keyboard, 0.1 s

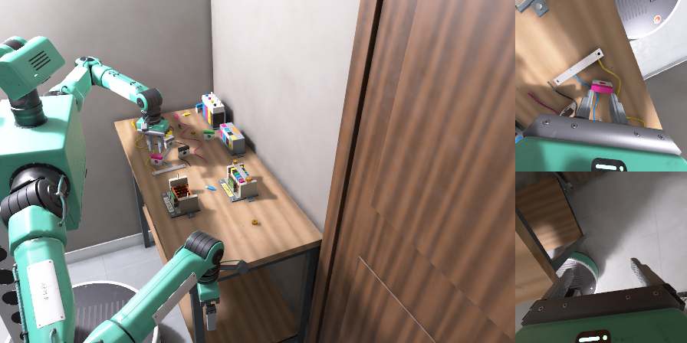R -103 929 716, 0 100 0, 26 0 -97, 110. L -369 888 1421, 1 100 0, -97 1 24, 31. Base. Camera 961, 2 57 82, 100 -3 0

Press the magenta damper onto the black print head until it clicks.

L> f8 z29
